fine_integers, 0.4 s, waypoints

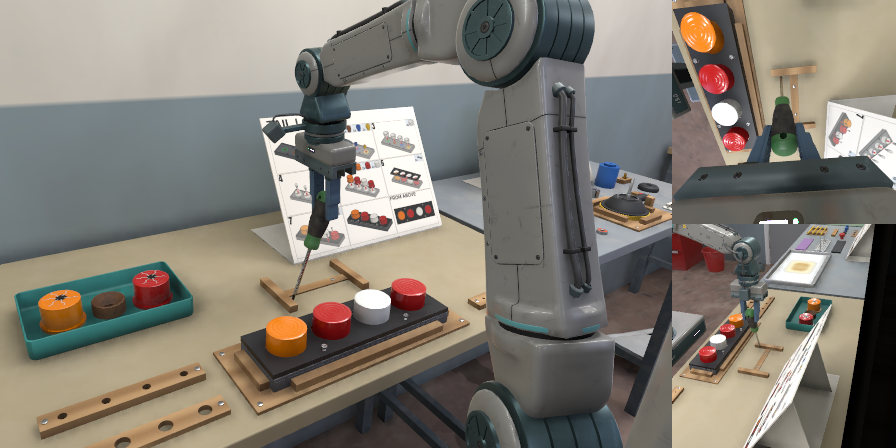R 544 -76 1031, 0 -7 -100, 100 0 0, 32. Base. Camera -117 388 1351, 74 -55 -40, -57 -82 6
54388,-7569,103071,21866,21799,-729,3181,0,0,0

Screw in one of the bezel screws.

54422,-2234,103484,22171,22116,-22,2248,4,-3,0
